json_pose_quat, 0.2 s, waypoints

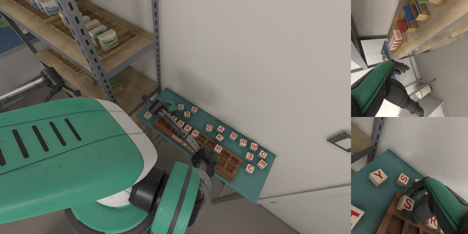R 478 8 47, 0 1 -100, 96 -29 0, 31, tips 15 21 124, 24 67 126, 6 68 125, -10 42 56, -22 42 51. L 266 546 220, -43 57 -70, -90 -35 27, 96, tips 15 12 123, 21 -106 124, 4 -106 125, -13 -107 122, -28 -104 102. Base. Camera -17 -186 879, 50 14 -85, 35 -94 5
{"right": {"position": [0.478, 0.008, 0.047], "rotation": [0.005, -0.803, -0.596, -0.003], "gripper": 0.031, "thumb": [0.015, 0.021, 0.124], "index": [0.024, 0.067, 0.126], "middle": [0.006, 0.068, 0.125], "ring": [-0.010, 0.042, 0.056], "little": [-0.022, 0.042, 0.051]}, "left": {"position": [0.266, 0.546, 0.220], "rotation": [0.104, -0.730, 0.561, 0.376], "gripper": 0.096, "thumb": [0.015, 0.012, 0.123], "index": [0.021, -0.106, 0.124], "middle": [0.004, -0.106, 0.125], "ring": [-0.013, -0.107, 0.122], "little": [-0.028, -0.104, 0.102]}, "base": [0.000, 0.000, 0.000]}

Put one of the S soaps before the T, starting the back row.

{"right": {"position": [0.478, 0.008, 0.041], "gripper": 0.017, "thumb": [0.017, 0.038, 0.121], "index": [0.023, 0.058, 0.124], "middle": [0.006, 0.062, 0.123], "ring": [-0.011, 0.042, 0.056], "little": [-0.021, 0.042, 0.051]}}
